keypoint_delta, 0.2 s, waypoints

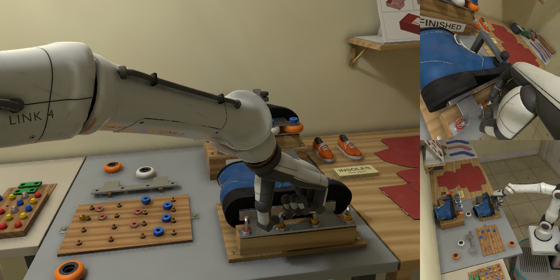R 129 438 602, 0 100 0, 80 0 60, 9, tips 24 45 154, 25 89 157, 9 61 105, -14 58 91, -31 56 84. Base. Camera 516, -2 38 93, 100 5 0

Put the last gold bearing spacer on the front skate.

R500482500500501501500501501t500500500i500500500m500500501r500500502l501500501
